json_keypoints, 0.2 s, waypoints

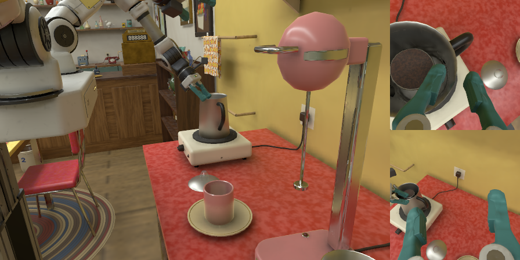R 432 -68 1384, 83 44 -35, 54 -79 29, 72. L 526 216 1108, 50 -47 -73, -68 -74 0, 22. Camera 240 -761 1326, 23 92 -32, 97 -26 -5
{"right": {"points": [332.7, -121.2, 1425.5, 406.9, -31.8, 1370.5, 457.0, -104.1, 1397.4]}, "left": {"points": [465.6, 272.0, 1195.4, 511.6, 200.6, 1108.1, 540.1, 231.5, 1107.9]}}

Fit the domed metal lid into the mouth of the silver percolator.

{"right": {"points": [331.7, -121.4, 1425.6, 406.0, -32.0, 1370.8, 456.0, -104.4, 1397.7]}, "left": {"points": [459.4, 271.3, 1239.5, 502.7, 197.3, 1152.2, 535.5, 232.3, 1152.0]}}
